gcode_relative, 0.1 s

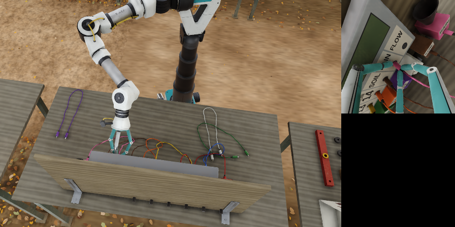R 673 -536 245, 62 -24 -74, -70 26 -67, 19, tips 0 -23 200, 8 10 198, -7 10 197. Base. Camera 1186 -473 1426, -50 16 -85, 23 97 5

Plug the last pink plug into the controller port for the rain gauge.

G91 G1 X-5.6 Y1.5 Z-3.0 A0.0 B0.0 C0.0 S23.3
M100 (thumb) 0.0 4.3 -3.7
